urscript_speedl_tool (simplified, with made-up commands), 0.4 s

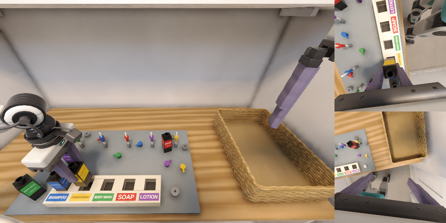R 277 168 169, 0 100 0, 94 0 -34, 128. L -305 427 227, 0 100 1, -2 1 -100, 40. Base. Head 20 37. Camera 560, 0 60 80, 100 0 0

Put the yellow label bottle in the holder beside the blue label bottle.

right: speedl(in_tool([0.000, 0.000, 0.000, 0.00, 0.00, 0.00]), a=5)
right: rq_move(0)
left: speedl(in_tool([0.000, 0.007, 0.017, 0.00, 0.02, -0.02]), a=5)
left: rq_move(186)
set_base([0.000, 0.000, 0.000])
set_head([0.00, 0.00])
